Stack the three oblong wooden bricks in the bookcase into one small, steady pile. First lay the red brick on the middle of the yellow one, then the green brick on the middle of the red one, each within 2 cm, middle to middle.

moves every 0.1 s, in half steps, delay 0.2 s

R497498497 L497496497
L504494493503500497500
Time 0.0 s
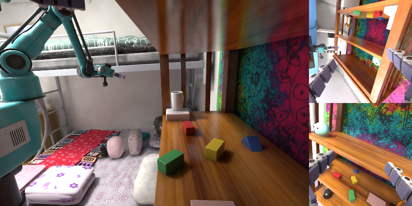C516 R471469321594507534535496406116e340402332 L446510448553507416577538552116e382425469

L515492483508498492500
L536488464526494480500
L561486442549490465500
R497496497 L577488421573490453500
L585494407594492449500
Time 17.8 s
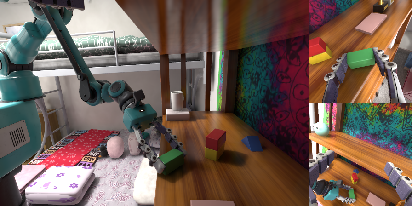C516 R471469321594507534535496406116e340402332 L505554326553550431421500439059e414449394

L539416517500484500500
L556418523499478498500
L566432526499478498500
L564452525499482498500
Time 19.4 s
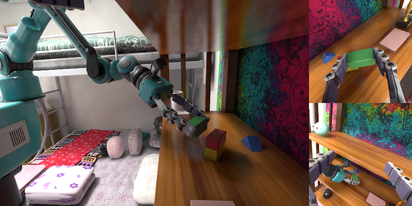C516 R471469321594507534535496406116e340402332 L522536332563550441432500427059e410439397

L551498520500500500500
L547500519
L540504515
L530508512
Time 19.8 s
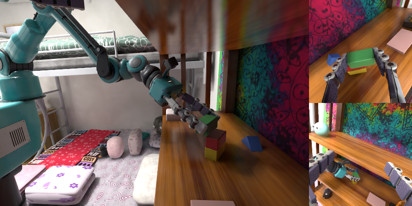C516 R471469321594507534535496406116e340402332 L530536334563550441432500427059e412443399

L520512510
L511514507
L503512505
L499508502
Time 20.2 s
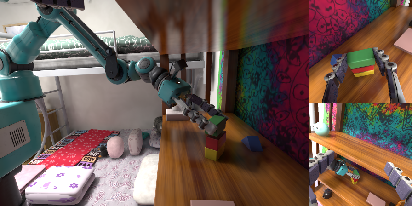C516 R471469321594507534535496406116e340401332 L535538336563550441432500427059e415447399

hold
L498500501
hold
hold
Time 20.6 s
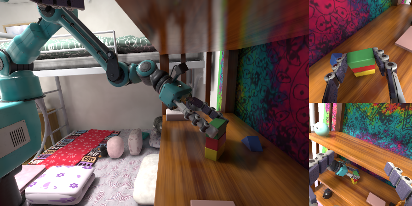C516 R471469321594507534535496406116e340401332 L535540336563550441432500427059e416448399

L498498501500500500527
hold
hold
hold
hold
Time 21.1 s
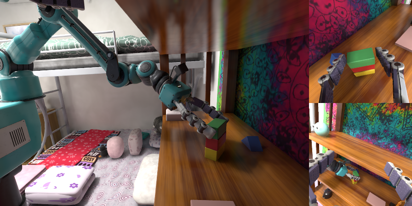C516 R471469321594507534535496406116e340402332 L535540336563550441432500427085e416449399

hold
L495494505
L491488512
L480480522
L464470534
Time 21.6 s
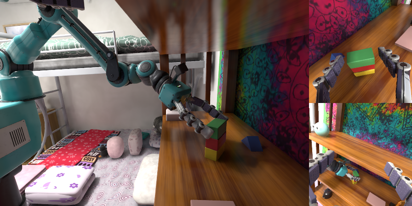C516 R471469321594507534535496406116e340402332 L535540336563550441432500427086e416449399

L443464545
L421460556
L402462563
L389468566
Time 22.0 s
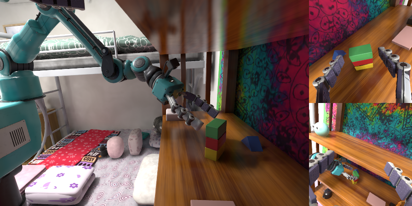C516 R471469321594507534535496406116e340402332 L529536341563550441432500427086e413443402

L384476562
L383482558
L393486550
L408490542
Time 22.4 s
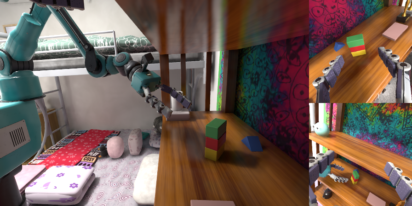C516 R471469321594507534535496406116e340402332 L512531351564550441432500427086e405431406

L429492533
L448494523
L467496514
L481496507
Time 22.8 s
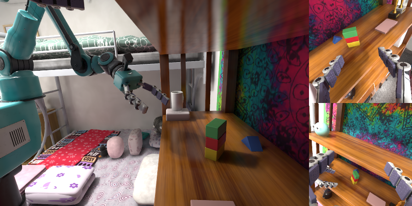C516 R471469321594507534535496406116e340402332 L498530357564550441432500427086e399424409

hold
hold
hold
hold
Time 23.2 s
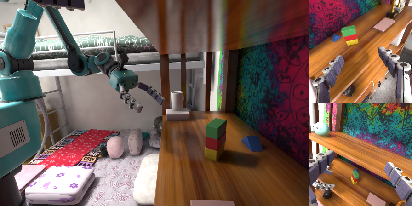C516 R471469321594507534535496406116e340402332 L495530359563550441432500427086e398422410

hold
hold
hold
hold
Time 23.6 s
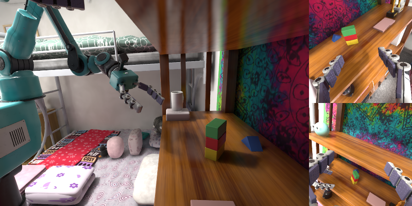C516 R471469321594507534535496406116e340402332 L494530359563550441432500427086e398422410

hold
hold
hold
hold
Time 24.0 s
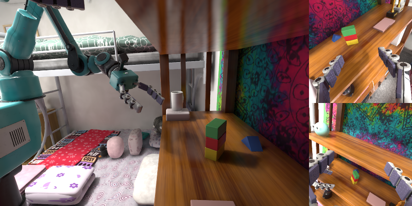C516 R471469321594507534535496406116e340402332 L495530359563550441432500427086e398422410

done
